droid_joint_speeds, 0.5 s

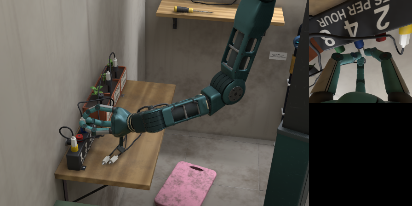R joints -56 7 79 -60 -67 30, 498 311 105, 94 34 -2, -22 64 74, 5, tips 0 -6 147, 16 9 153, -6 4 149. Torso joints 812. Base. Camera -304 1299 955, 41 -74 -53, -87 -49 2

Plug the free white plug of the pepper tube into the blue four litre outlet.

[0.00, 0.02, -0.10, -0.03, 0.04, 0.07, 0.74, 0.000, 0.000, 0.000, 0.000, 0.000, 0.000, 0.000, 0.000, 0.000, -0.001, 0.000, 0.000, 0.000]
